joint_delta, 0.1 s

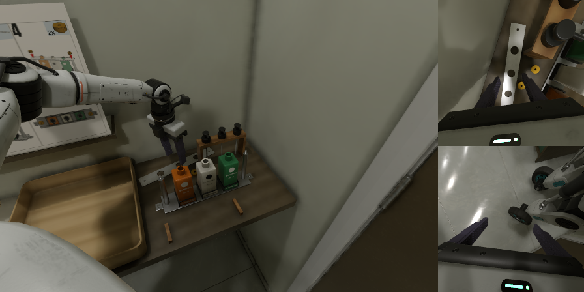R joints -48 5 28 59 -111 48 -16, -136 -317 484, 2 35 -94, 89 42 18, 128. L joints 96 59 -119 71 -79 63 3, 529 472 855, 9 -1 -100, -10 -99 0, 62. Torso joints 390. Base. Head 32 40. Camera 142 45 1368, 65 41 -64, 53 -85 0

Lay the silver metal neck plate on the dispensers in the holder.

R500500500500501500499500 L455443516409533532323500 B500500500
